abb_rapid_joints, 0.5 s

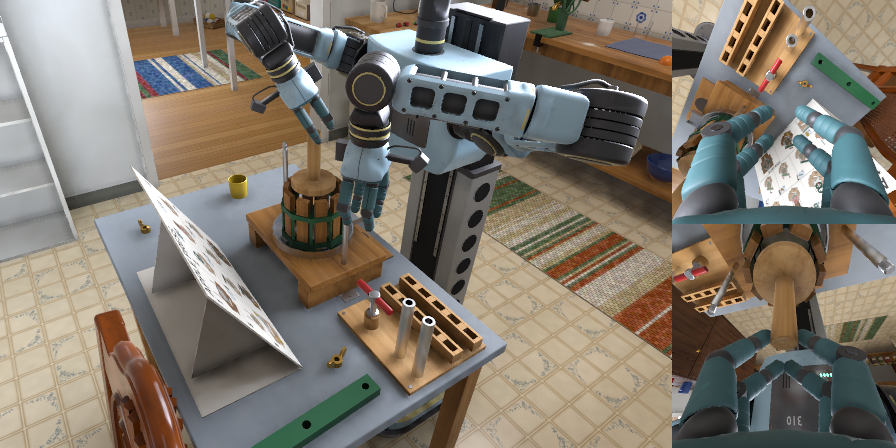R joints 110 21 -87 93 -41 98 3, 325 6 324, -48 14 -87, -26 -97 -1, 22, tips 19 -19 131, 19 19 131, -19 7 127, -19 -7 127. L joints 140 61 -121 115 -63 94 85, 401 252 290, 0 0 -100, 81 58 0, 22, tips 19 19 131, 19 -19 131, -19 -19 131, -19 18 131. Torso joints 630. Base. Camera 807 749 734, -47 -66 -59, -83 56 4
T_ROB_R: MoveAbsJ [109.7,20.5,-86.7,92.7,-40.9,97.6,3.4], vmax, fine, tool0;
T_ROB_R: g_MoveTo 21.8;
T_ROB_R: Set_thumb [18.7,-18.6,131.1];
T_ROB_R: Set_index [18.6,19.4,130.9];
T_ROB_R: Set_middle [-18.6,7.0,127.1];
T_ROB_R: Set_ring [-18.6,-6.8,127.1];
T_ROB_L: MoveAbsJ [140.3,60.6,-120.7,115.4,-63.5,93.7,84.6], vmax, fine, tool0;
T_ROB_L: g_MoveTo 22.3;
T_ROB_L: Set_thumb [18.8,19.2,131.2];
T_ROB_L: Set_index [18.6,-19.3,130.9];
T_ROB_L: Set_middle [-18.6,-19.3,131.1];
T_ROB_L: Set_ring [-18.6,18.5,130.6];
Set_torso [630.0];
Set_base [0.0,0.0,0.0];

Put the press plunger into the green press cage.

T_ROB_R: MoveAbsJ [106.2,21.9,-91.4,97.1,-44.9,91.4,1.3], vmax, fine, tool0;
T_ROB_R: g_MoveTo 6.6;
T_ROB_R: Set_thumb [18.7,-8.7,128.1];
T_ROB_R: Set_index [17.6,3.4,124.9];
T_ROB_R: Set_middle [-18.6,5.1,126.0];
T_ROB_R: Set_ring [-18.6,-5.0,126.0];
T_ROB_L: MoveAbsJ [140.4,60.6,-120.6,115.3,-63.4,93.8,84.6], vmax, fine, tool0;
T_ROB_L: Set_index [18.6,-19.2,131.0];
T_ROB_L: Set_middle [-18.6,-18.5,131.4];
T_ROB_L: Set_ring [-18.6,18.3,130.4];
Set_torso [629.0];
